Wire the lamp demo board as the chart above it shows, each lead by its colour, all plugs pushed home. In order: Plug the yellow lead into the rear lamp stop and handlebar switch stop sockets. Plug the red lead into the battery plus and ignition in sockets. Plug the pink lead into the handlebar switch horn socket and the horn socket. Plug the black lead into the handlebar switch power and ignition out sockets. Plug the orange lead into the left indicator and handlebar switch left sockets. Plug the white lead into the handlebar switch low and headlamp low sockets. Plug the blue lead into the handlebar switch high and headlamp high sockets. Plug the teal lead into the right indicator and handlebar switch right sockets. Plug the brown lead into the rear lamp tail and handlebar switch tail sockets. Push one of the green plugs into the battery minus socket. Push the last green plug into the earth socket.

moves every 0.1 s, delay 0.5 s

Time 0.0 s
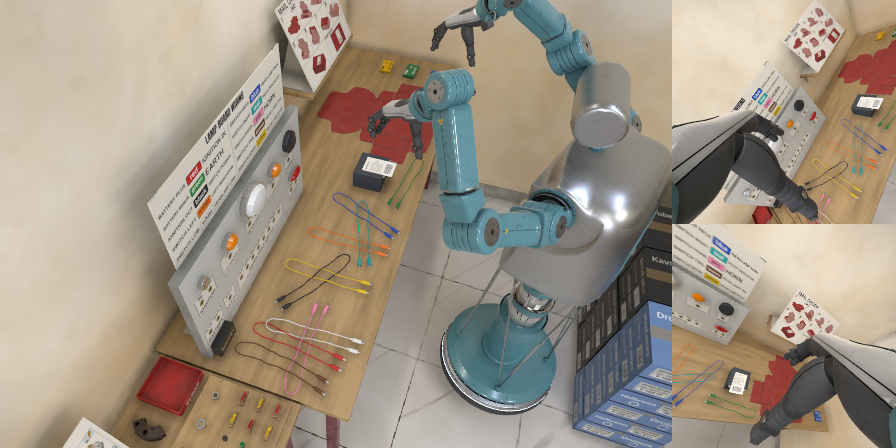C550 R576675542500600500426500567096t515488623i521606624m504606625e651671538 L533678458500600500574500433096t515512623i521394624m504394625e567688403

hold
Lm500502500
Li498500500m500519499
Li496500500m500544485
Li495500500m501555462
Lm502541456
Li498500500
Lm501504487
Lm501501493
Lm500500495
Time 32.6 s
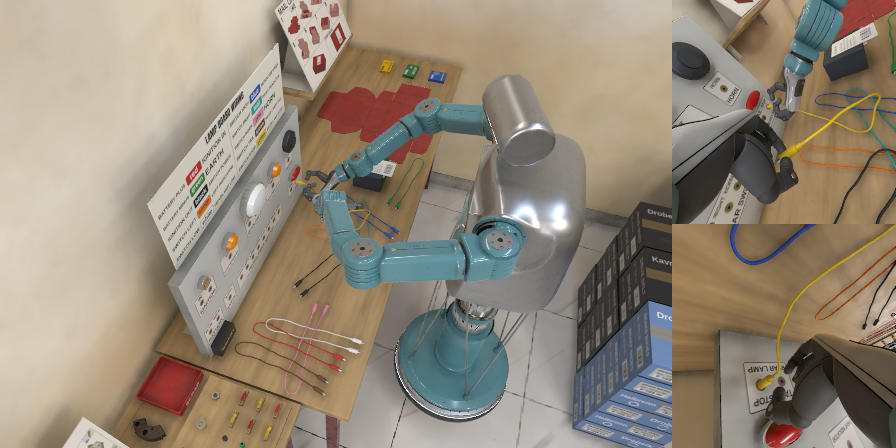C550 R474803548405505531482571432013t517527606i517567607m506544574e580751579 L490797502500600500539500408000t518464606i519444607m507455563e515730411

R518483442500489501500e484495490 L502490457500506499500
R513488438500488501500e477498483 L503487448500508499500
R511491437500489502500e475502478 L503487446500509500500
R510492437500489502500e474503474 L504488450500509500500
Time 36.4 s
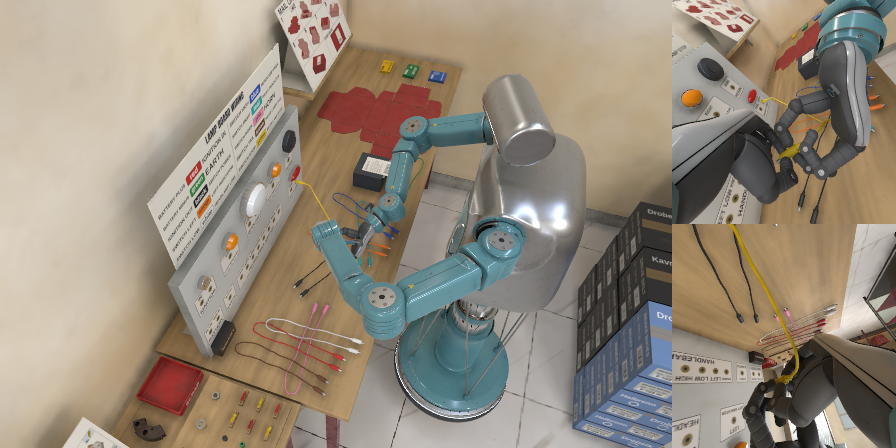C550 R494785465401493485506571429002t518534607i519557608m506544574e563752553 L492788466500600500520500402000t518464606i519444607m507455563e524725378

Rt502512494i503486493m500500497
Rt501508496i502490495m500500497
Rt501507496i502491495m500500497
Rm500500497
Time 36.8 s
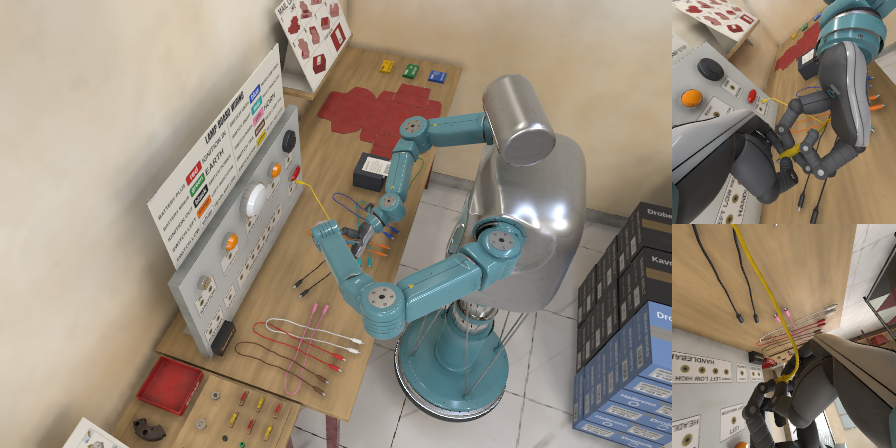C550 R494785465401493485506571429000t518535606i518557607m506544572e563752553 L492788466500600500519500402000t518464606i519444607m507455563e524725378

Rm500500497 Lt501494498i502508495
Rt501509495i502490494m500500497 Lt500500499i500501500
Rt501511495i502488493 Lt500501500i500499500
Rt502512493i502486491m500501498 Lt500501500i499499500
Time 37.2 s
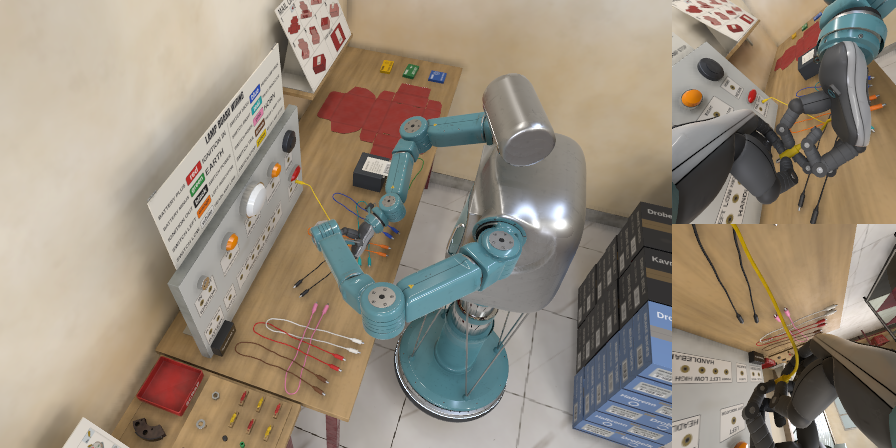C550 R494785465401493485506571429000t518535606i518557608m506544568e563752553 L492788466500600500520500402000t518464606i519444607m507455563e524725378

Rt502513493 Lt500502501i500498500
Lt500503500i500498500
Rt501512494i502487492 Lt500508501i499492500m500501504
Rt501507497i502491495m500501499 Lt500506501i499491500m500501506
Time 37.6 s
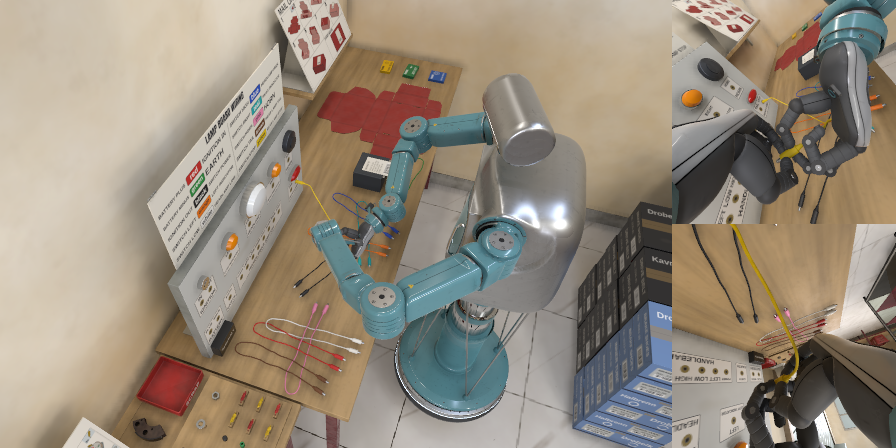C550 R494785465401493485506571429000t518535606i520557608m506544564e563752553 L492788466500600500520500402002t517465606i519443607m507455563e524725378

Lt500503500i499494500m500500506
Li500499500m500500506
L500499500i500501500m500501505
Lm499501504
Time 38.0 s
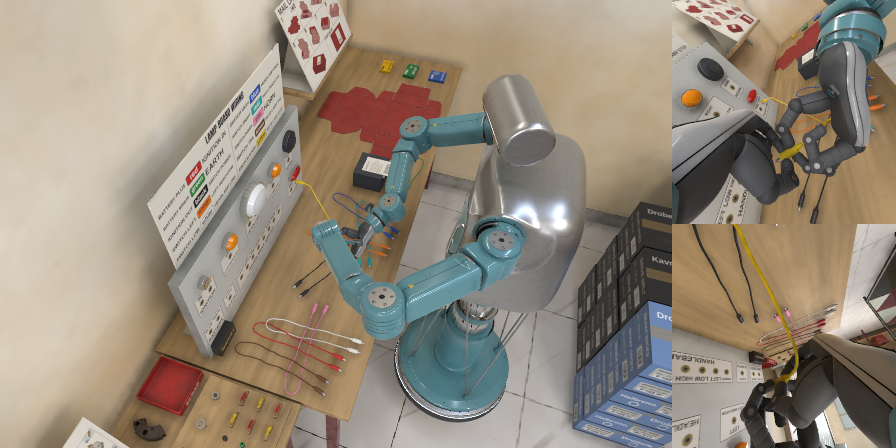C550 R494785465401493485506571429001t518535606i519557608m506545563e564752553 L492788466500600500519500402006t517468606i519440607m507455563e524725378

Rt502508496i500490494 L500493500
Rt502509496 L499482499m500500501
Ri500489493m500499501 L497471493500497500500
L495464484500493500500
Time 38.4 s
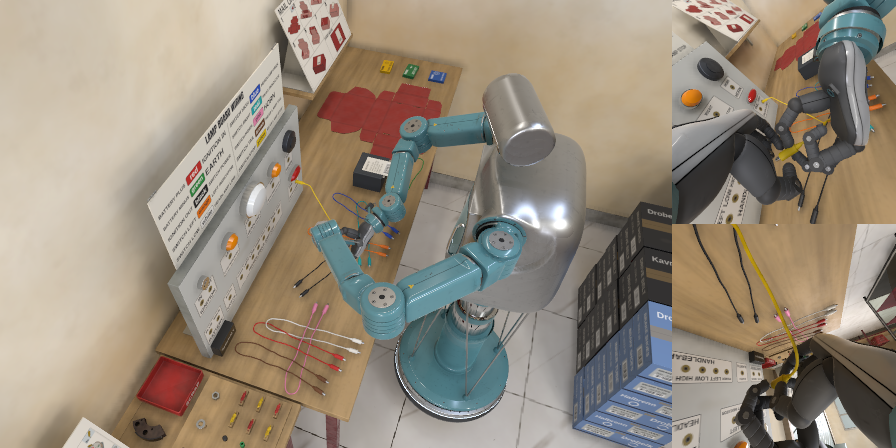C550 R494785465401493485506571429001t518535606i521557608m506546562e564752553 L492788466500600500520500402013t517473607i518433607m507456571e524725378

R497504506500502500500t502510495 L488477483500485500500e509487486
R491510518500505499500 L480506490500476500500e502496497
R484516532500509498500t501508497i501491495 L476531500500470499500e494505509
R477521543500513497500 L478543509500468500500
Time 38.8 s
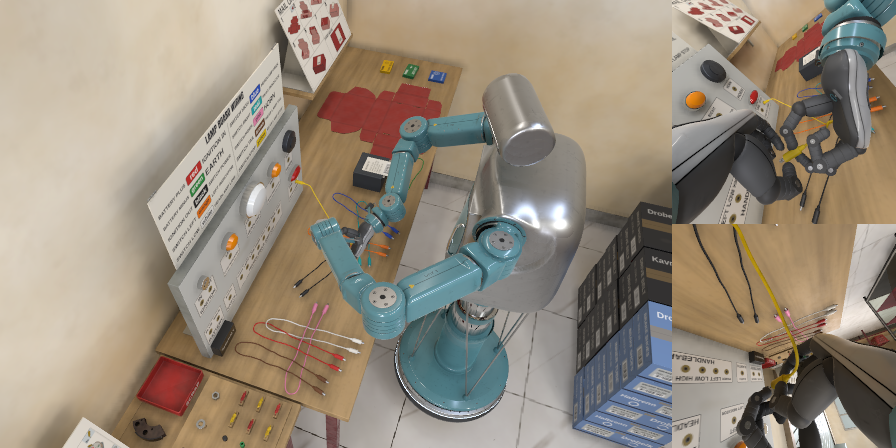C550 R494785465401493485506571429001t518535606i521557608m506546562e564752553 L492783465500600500520500402012t517472606i518434607m506457574e525723376

R474523548500515496500 L482543513500470501500
R474525551500515496500t501508496 L486537512501475501500
R473526552499515496500 L491525508501483501500
R471526552499516496500 L496512504500492501500
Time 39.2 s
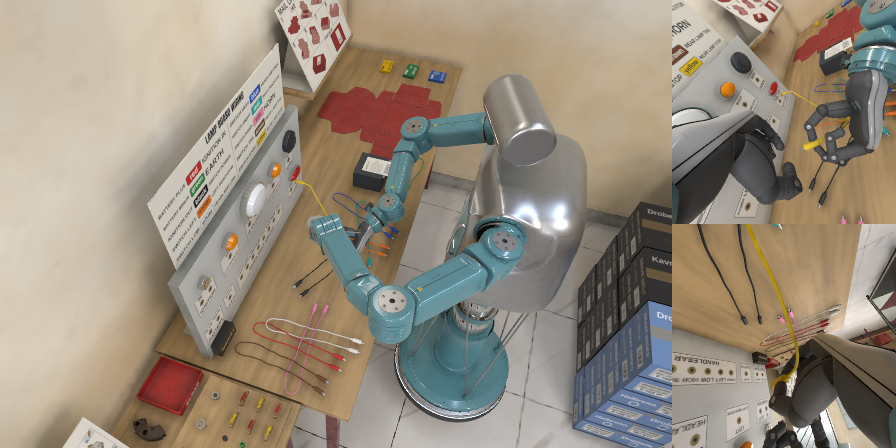C550 R491788470401494490503570429001t519535606i519556608m506545563e565754555 L485779460500600500546500411012t517472606i518434607m506457574e526721375

R468522548499514496500i502490494e498500493
R465517540499511497500t501511495i503489493
R466510530500508498500t501513493i503487491
R471506518t501515492i503485490 L500501500
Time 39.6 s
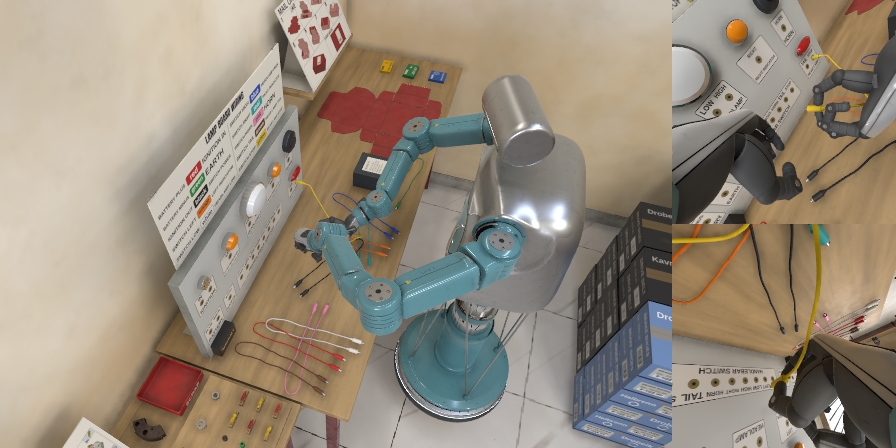C550 R480798492401500512491571430001t519535606i518556608m506545563e568758558 L478796464501600500577500436012t517472606i518434607m506457574e521728383

R480501509t502516491i504484489
Rt502518489i504482487
R499499500t501517490i503484488
R500500500t501513493i503487491m500501499
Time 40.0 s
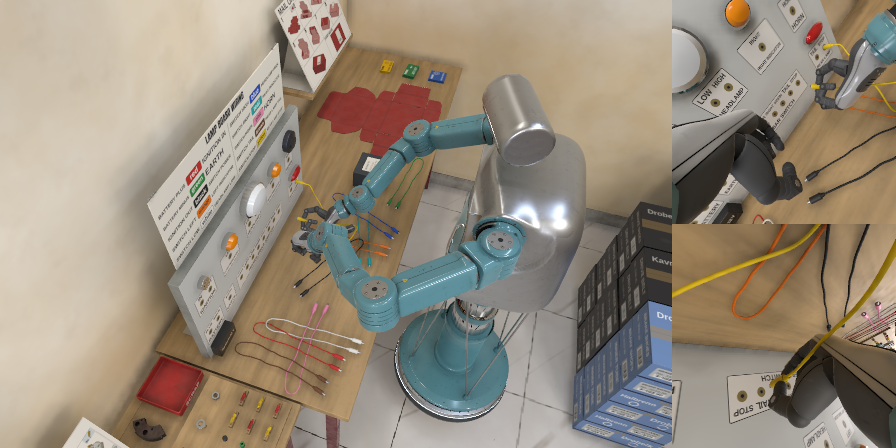C550 R466807512405505531481570431001t519535606i519556608m506545563e566758552 L478797465500600500580500440012t517472606i518434607m506457574e521728384

Rt500508496i502491494m500501498
Rm500500499
R498499500500499501500
R495499501500497502500
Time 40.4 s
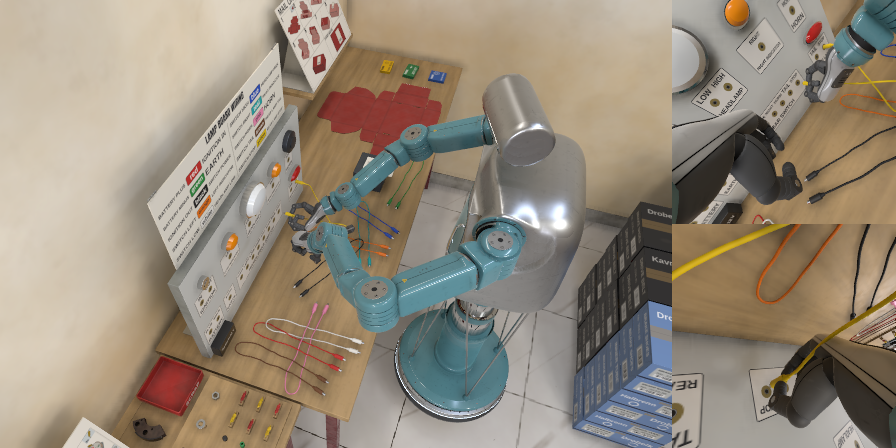C550 R459808516405505532481570432001t519535606i519556608m506545563e564757549 L477797465500600500580500439012t517472606i518434607m506457574e521728384

R493499501501496502500
R493499501501497501500
R494499501
R496500502
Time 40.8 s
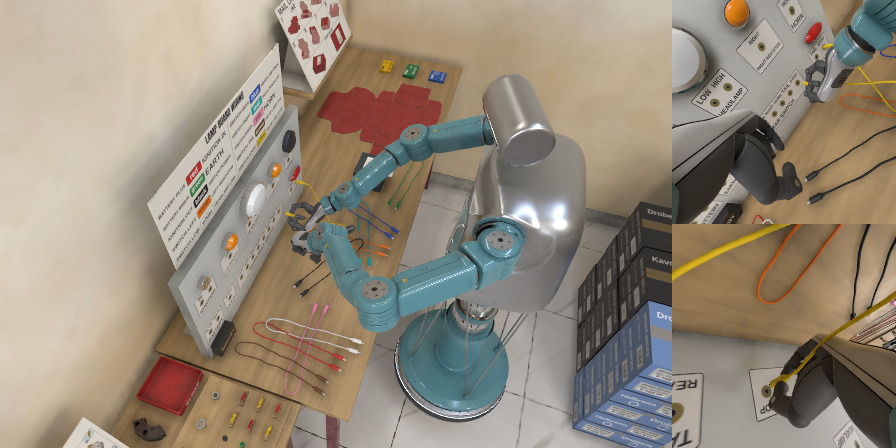C550 R459808516405505532481570432001t518535606i520556608m506545562e564757548 L477797465500600500580500439012t517472606i518434607m506457574e521728384

R496500502
R496500502
R495500503
R495500503t501510496i501490494m500500501
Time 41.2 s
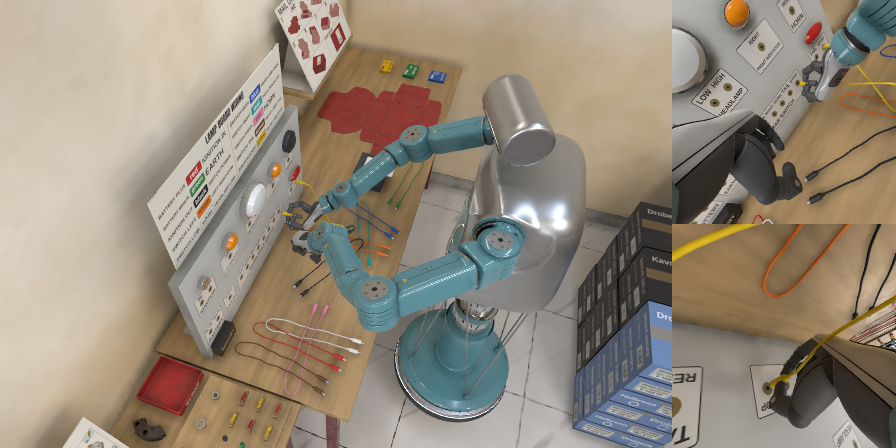C550 R456807516404503528482571431001t518535606i520556608m506545562e563757547 L477797465500600500580500439012t517472606i518434607m506457574e521728384

R494500504t502512494i502488493
R493500504t502514493i502486492
R493500505500500500500t502516492i503485491
R492500505t503518491i504484490
